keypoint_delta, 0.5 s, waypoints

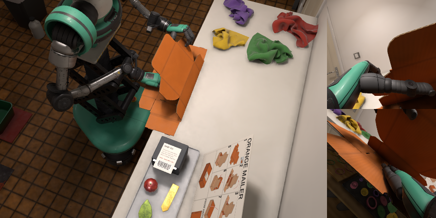R -2 1323 966, 39 92 -6, 91 -40 -13, 29, tips 55 104 75, 27 143 97, 4 153 102, -18 145 98, -40 123 85. L 126 1140 1078, 54 64 -55, -72 69 10, 40, tips 102 18 75, 19 -36 107, 6 -37 105, -10 -36 102, -21 -38 93. Base. Camera 2073, 0 84 54, 100 0 0

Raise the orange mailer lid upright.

R500500500518492497482508503t500500500i500492508m502487513r500493507l500500500 L500501499503497499497503500t500500500i501502499m499500500r501500499l501499501 B500500500
